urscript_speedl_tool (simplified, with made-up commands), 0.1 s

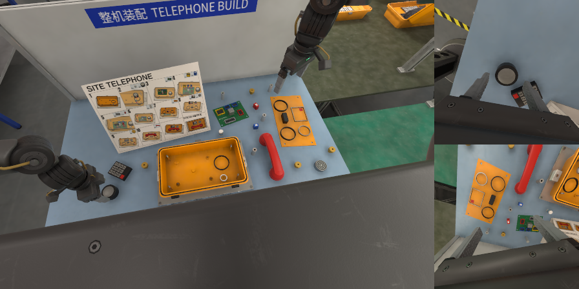R 250 486 489, 0 100 0, -77 0 -64, 110. L -421 696 160, 0 100 0, -43 0 90, 72. Base. Camera 1559, 0 89 45, 100 0 0

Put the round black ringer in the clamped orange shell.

right: speedl(in_tool([0.000, 0.000, 0.000, 0.00, 0.00, 0.00]), a=5)
right: rq_move(0)
left: speedl(in_tool([-0.004, -0.003, 0.041, 0.02, -0.04, 0.00]), a=5)
left: rq_move(88)
set_base([0.000, 0.000, 0.00])
